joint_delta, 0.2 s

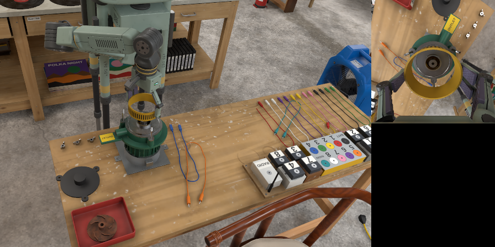R joints 85 111 -59 118 -56 105 106, 553 -113 242, 0 0 -100, -89 -45 0, 106. Torso joints 614. Base. Camera 1357 -430 998, -62 38 -69, 41 90 13

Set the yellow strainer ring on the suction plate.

R501492488513490489502499 B500500500
